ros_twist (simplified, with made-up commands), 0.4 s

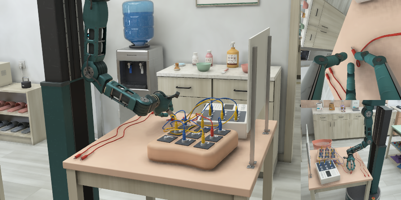R 286 214 42, 13 78 -62, -10 -61 -79, 21, tips 0 -18 152, 16 9 153, -16 9 153. Base. Camera 912 -1449 552, -39 89 -24, 92 39 -4

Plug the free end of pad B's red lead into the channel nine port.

twist: {linear: {x: 0.011, y: 0.049, z: -0.045}, angular: {x: -0.06, y: 0.01, z: 0.10}}
gripper: {position: 0.021}
thumb: {thumb_x: 0.000, thumb_y: 0.000, thumb_z: 0.000}
index: {index_x: 0.000, index_y: 0.000, index_z: 0.000}
middle: {middle_x: 0.000, middle_y: 0.000, middle_z: 0.000}
cmd_vel: {linear: {x: 0.000, y: 0.000}, angular: {z: 0.000}}
